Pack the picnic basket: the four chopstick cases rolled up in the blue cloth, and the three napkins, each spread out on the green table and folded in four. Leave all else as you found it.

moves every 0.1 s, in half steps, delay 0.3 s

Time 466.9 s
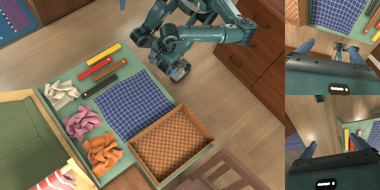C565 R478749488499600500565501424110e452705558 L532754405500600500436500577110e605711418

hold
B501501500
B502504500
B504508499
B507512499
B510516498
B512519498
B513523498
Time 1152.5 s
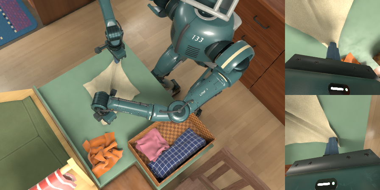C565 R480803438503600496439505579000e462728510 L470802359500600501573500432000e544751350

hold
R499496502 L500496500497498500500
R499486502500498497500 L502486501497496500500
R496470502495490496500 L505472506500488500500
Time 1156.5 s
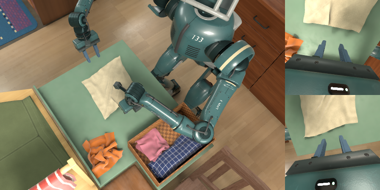C565 R453788432524592469420501440042e465732520 L498789368492599510580500560042e567758332

R523526479524502515500 L473524530494502495500
R523530479523500517500e485482439 L475526527494500495500
R520530483519500514500 L479528522494500495500
R518530486516500512503 L484528518492502497500
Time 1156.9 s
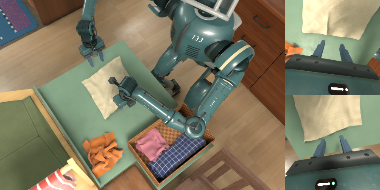C565 R458793428513598484418501442045e462730513 L492793375496600505582500558048e560758337

R513524489513500509500 L489520515494500498500
R509514492508500506500 L492514507497500498500
R504506498 L496506502
hold
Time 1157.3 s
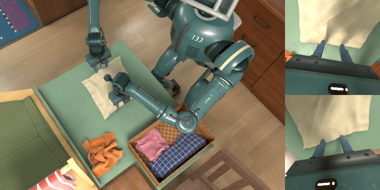C565 R462799425502600498418501443048e459727500 L488799379499600500582501557048e553759343

hold
hold
R500504500 L500504500
R500510500 L500512500
R500516500 L500516500
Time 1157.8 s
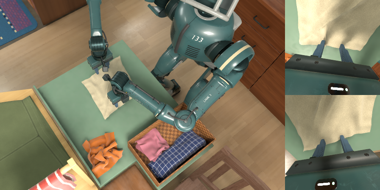C565 R463800424500600500418500443048e459727497 L487800380500600499582500558048e552759344

R500516500 L501518498
R500516500500500500497 L501518498
R500518500 L503520500
R500516500
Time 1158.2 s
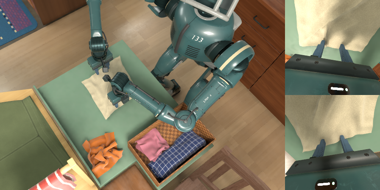C565 R463802424501600500418501443048e459728497 L487802380500600499582500558048e552760344

R500514500 L501518498
R500512500 L500514500
R500510500
R500510500500500500503 L501512498
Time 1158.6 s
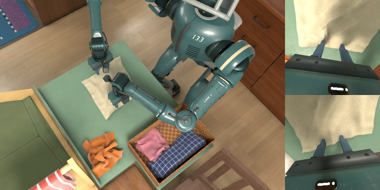C565 R463803424500600500418500443046e459728496 L487802380499600500582501558048e552761344

R500508500
L501510498
R500508500501500498497
hold
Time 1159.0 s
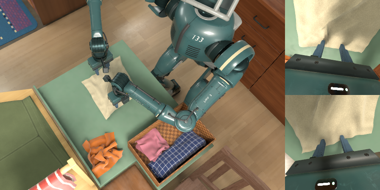C565 R463803424500600500418500443048e459728496 L487802380499600499582501557048e552761344

R500508500498500499490
R502508501
R502508501501500498509
hold
